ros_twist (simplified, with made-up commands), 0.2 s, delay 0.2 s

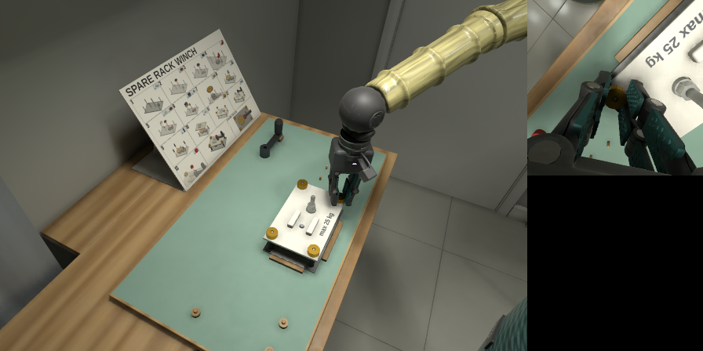R 570 -120 90, 0 1 -100, 71 70 1, 21. Camera 308 439 701, 49 -54 -69, -73 -69 2

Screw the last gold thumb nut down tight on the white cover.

twist: {linear: {x: 0.000, y: 0.000, z: 0.000}, angular: {x: 0.02, y: -0.02, z: -1.94}}
gripper: {position: 0.012}
